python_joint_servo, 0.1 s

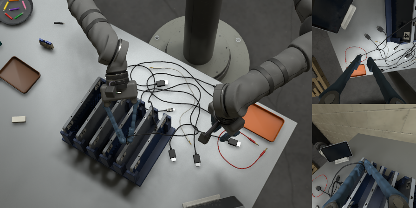R joints 67 17 -59 79 -157 63 11, 779 17 1039, 73 42 -54, 48 -88 -4, 3. L joints 89 33 -78 67 -138 124 -40, 656 260 1020, 0 0 -100, -50 -87 0, 20. Camera 1143 287 2444, -33 -15 -93, -37 93 -2
right.servo_j([1.169, 0.295, -1.030, 1.373, -2.739, 1.107, 0.194])
right.gripper.move(0.003)
left.servo_j([1.551, 0.575, -1.367, 1.164, -2.416, 2.163, -0.699])
left.gripper.move(0.020)

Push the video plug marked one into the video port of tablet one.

right.servo_j([1.169, 0.295, -1.032, 1.372, -2.741, 1.106, 0.197])
right.gripper.move(0.000)
